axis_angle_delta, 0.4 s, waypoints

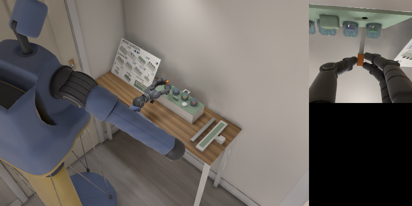R 723 -359 201, 96 -27 -3, 27 96 0, 13, tips 0 -19 176, 15 18 178, -15 16 178. Base. Camera -536 -935 1441, 61 32 -72, 47 -88 0

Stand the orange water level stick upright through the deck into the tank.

position: 0.1 0.4 -3.1; rotation: -1.00 0.00 0.00 2.9; gripper: 0.0; thumb: 0.0 0.8 -0.3; index: 0.0 -0.6 -0.2; middle: 0.0 -0.7 -0.3
